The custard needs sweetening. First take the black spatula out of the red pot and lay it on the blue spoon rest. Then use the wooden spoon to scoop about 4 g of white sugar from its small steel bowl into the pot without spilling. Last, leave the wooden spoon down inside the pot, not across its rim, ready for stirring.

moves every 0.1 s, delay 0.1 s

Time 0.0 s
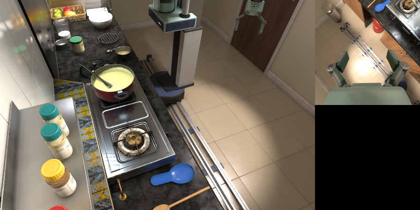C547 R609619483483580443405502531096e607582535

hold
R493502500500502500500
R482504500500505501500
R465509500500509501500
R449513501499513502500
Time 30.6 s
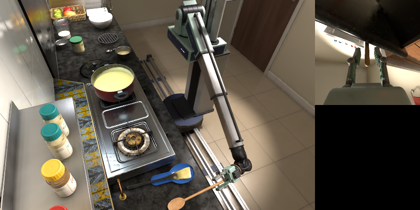C547 R577747353422473444534557425036e615751407

R504500503505500502500
R509499505510500505503
R515499508516500507500
R517498509519500509505
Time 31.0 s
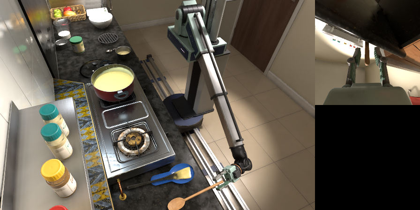C547 R579747354423474442532564430036e616749409

R519498510521500509500
R520498510522500510500
R520498510522501510500
R518498510521501510503
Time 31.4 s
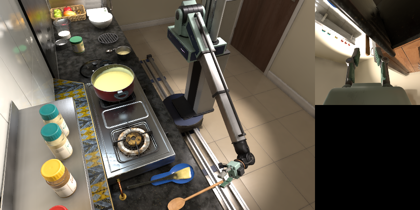C547 R585746358425481436524582448041e621745416

R516496508521501509500
R513493507521500509500
R509489504522500509500
R504486503522500509500
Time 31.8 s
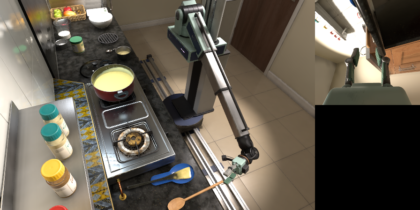C547 R590744361426489433513594470044e624739420

R501483501522500509500
R500482500521500509500
R499481499521500509500
R499481499522500509500
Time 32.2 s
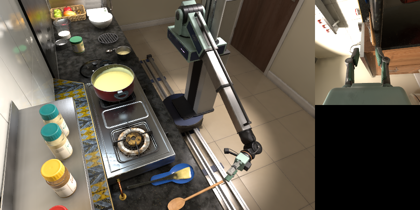C547 R591739361427498432502600495044e624728421

R497482499522500509500
R496482498522499509500
R492484496522499509500
R489486494522498508500
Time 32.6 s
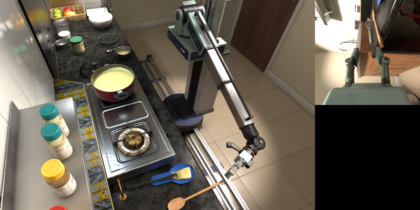C547 R590733360427508432492597521044e623718421

R484488492522498507500
R480491491522497506500
R476492489522497506500
R474493487523496505500
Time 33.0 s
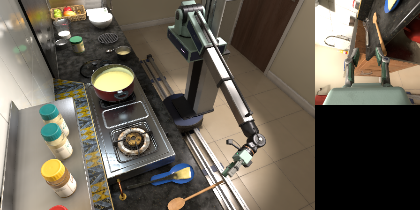C547 R583728357428521434482586548044e617709417

R472494486523496505500
R472494486523496504500
R470495486523496504500
R471495486523496504500
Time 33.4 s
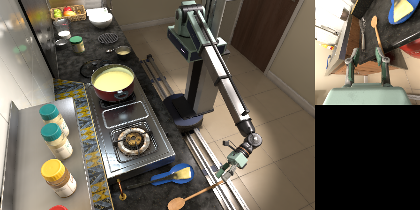C547 R575727353429533438476571566044e608700411

R471495486523496505500
R471495486523496505500
R471495486523496505500
R471495485522496504500
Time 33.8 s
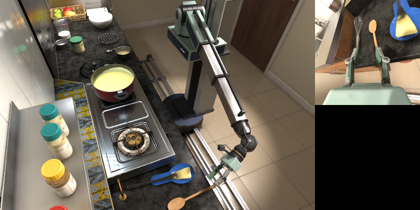C547 R565725348429545445469550581044e599693402

R472496486523496505500
R471496486523496505500
R472495485523496505500
R471496486522496504500
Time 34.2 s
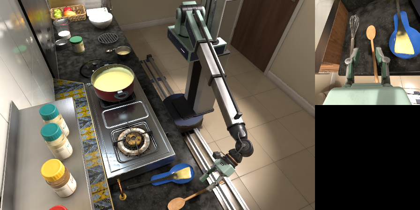C547 R555723343429554455463525589044e591687391

R475497487520497504500
R480497490516497503500
R487497494510498502500
hold
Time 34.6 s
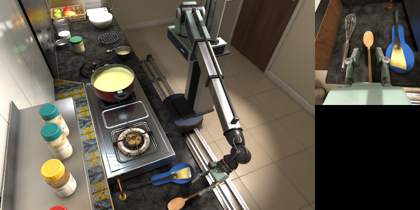C547 R547722339428560465459503591044e584684383

R498500499
hold
hold
hold
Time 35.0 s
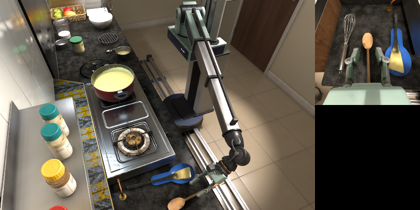C547 R546722339428560466458500591044e584684382

R499508500500500500495
R497517499500500500487
R495529498
R493534497500501500497
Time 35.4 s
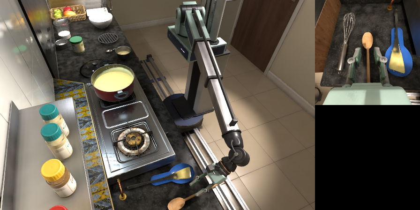C547 R545726338428560466458500591031e583688382

R494534497
R495529498
R497522499
R498518500
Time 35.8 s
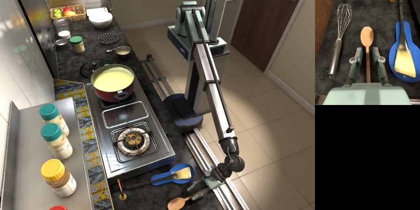C547 R543736338427560467459500591028e582697380

R499515500
R500513500
R500508500
hold
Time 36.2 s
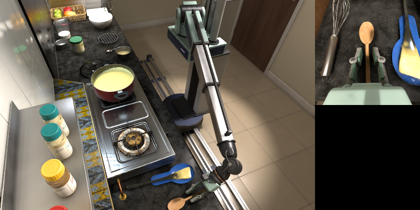C547 R543742338427560467459500591028e582702380

hold
R500501500500500500472
hold
hold
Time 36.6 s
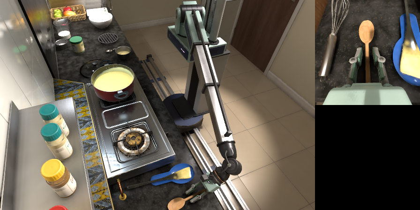C547 R543742338427560467459500591024e582702380

hold
hold
hold
R500491499
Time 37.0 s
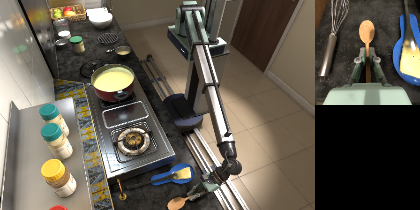C547 R543742338427560467459500591010e582702380

R500480499
R500463500
R499451501
R497445504
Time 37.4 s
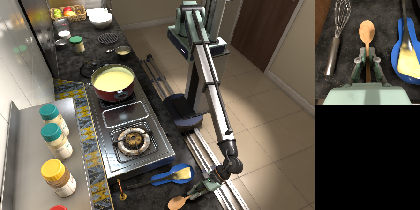C547 R543734337427560467459500591010e582693381

R493444508500501501500
R486447519500502501500
R480451528500503501500
R473458537500504500500
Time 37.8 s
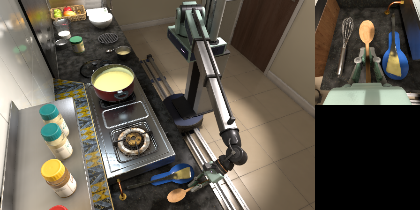C547 R540716341427560468460500592010e578676385

R469464543500505500500
R467469546500506500500
R466470547500507501500
R466470548500507501500
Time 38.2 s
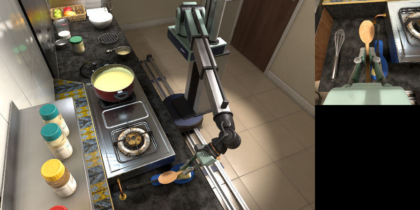C547 R530703356425560472465500594010e570666398

R466470548500506500500
R466470548500506500500
R466471548500506500500
R467471548500506500500
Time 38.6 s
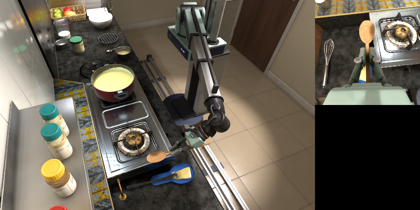C547 R518693372423560478472500596010e560657411

R466470548500507500500
R466471547500507500500
R469473544500506501500
R475478535501505501500
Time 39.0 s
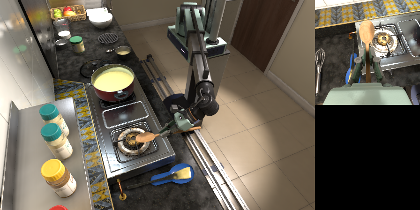C547 R507683388422560483479500598010e551648424

R482484525
R490491514500502500500
hold
R499499502
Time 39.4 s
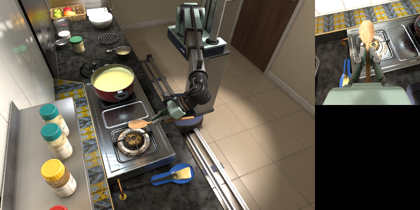C547 R501678396421560486483500599010e547644429

hold
hold
R494500509500502500500
R486500519500504500500
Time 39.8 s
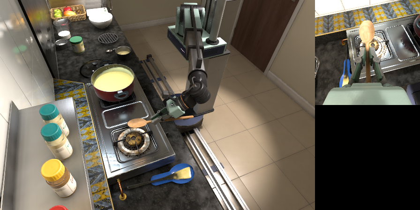C547 R500678397421560486483500599010e547644430

R475500535500508500500
R467500546500510500500
R462500553500512500500
R460500556501513500500
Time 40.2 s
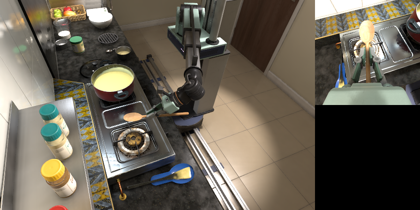C547 R492678408420560493492500600010e539645438

R459499557501513500500
R459499557500513500500
R460500558500513500500
R460500558500513500500
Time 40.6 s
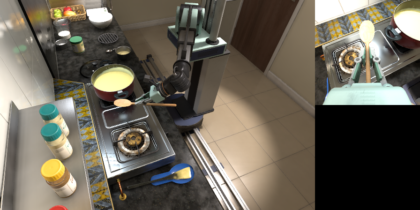C547 R478678428420560506507500600010e526644451

R460500557501513501500
R459500557500513501500
R459500557500512500500
R460500557500512500500
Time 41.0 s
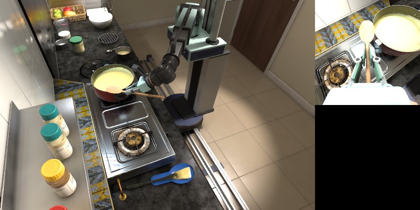C547 R464678447422560518522500598010e514645463

R460499557501511500500
R460499557501511500500
R460499557500511500500
R460500557500511500500
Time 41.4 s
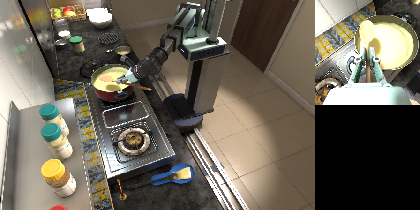C547 R448678469426560529536500593010e501644475

R460500557500511501500
R460500557500511501500
R460499557500510501500
R460499557500510500500
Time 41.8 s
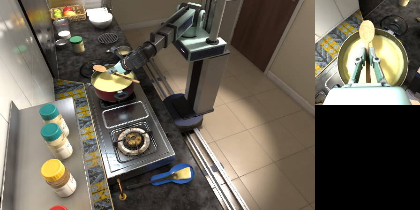C547 R436678486429560537547500589010e488645488

R460499557501510500500
R460500556501510500500
R460501556500509500500
R460501556500509500500
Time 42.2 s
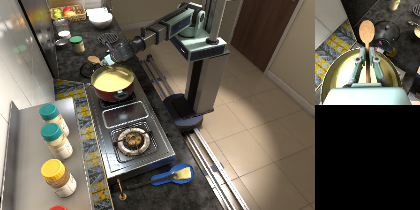C547 R422678505434560545556500583010e474644501

R460502557499509500500
R460503557499509500500
R460504556499508500500
R460505556499507500500
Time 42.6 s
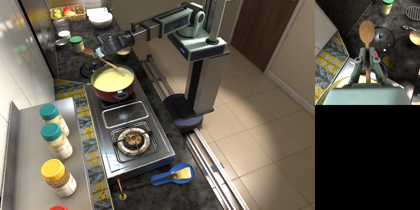C547 R409679525440561551565500576010e460645514

R460506556499507500500
R460506556499507500500
R460507556498507499500
R460508555498506499500
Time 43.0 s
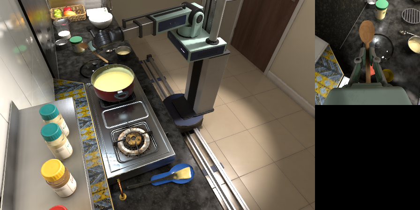C547 R393681546445562556572501570010e446646528

R460510555497506499500
R460510555497505499500
R460511556497505499500
R460512556497505499500
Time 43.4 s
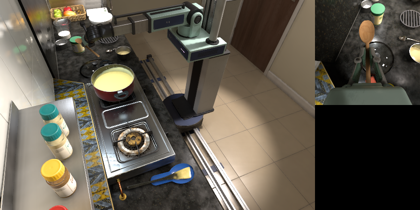C547 R381684563449565557576502565010e431648543

R460512555497505499500
R461512555497505499500
R461512555497505499500
R461512555497505499500
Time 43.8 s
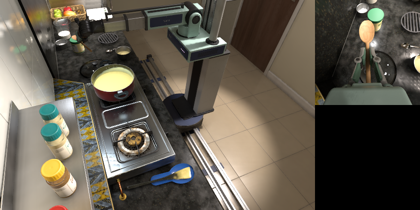C547 R367688582454568557580503560010e416650558

R460512555497505499500
R460511555497505499500
R460511555497505499500
R460512555497505499500
